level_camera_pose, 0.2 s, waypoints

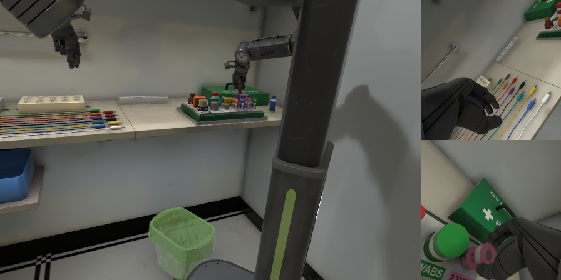R 145 214 1256, 19 98 4, -18 -1 98, 29, tips 12 16 104, 20 57 106, 5 57 106, -8 35 47, -18 35 42. L -384 94 796, 0 100 0, 22 0 -98, 9, tips 13 -28 104, 20 -50 105, 5 -50 105, -8 -34 55, -18 -33 50. Base. Camera 1107, 2 35 94, 100 -7 0
R536554564519598504482499598029t500500500i500500500m500500500r500500500l500500500 L404524449500600500522500402009t500500500i500500500m500500500r500500500l500500500 B500500500

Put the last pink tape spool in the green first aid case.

R536555564518598504482499598015t501512498i499493499m501494498r500499501l501499501 L404524449500600500522500402010m499499500l501500499
